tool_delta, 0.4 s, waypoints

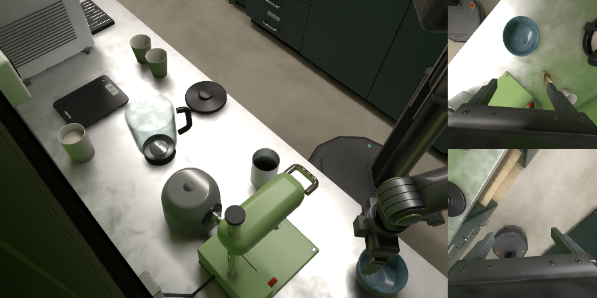R 26 795 1197, 0 100 0, 6 0 100, 110. L 298 799 282, 0 100 -2, -10 -2 -99, 96. Camera 1034, 0 83 56, 100 1 0

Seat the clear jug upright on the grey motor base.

R500500500500500500500 L505453513480500544447
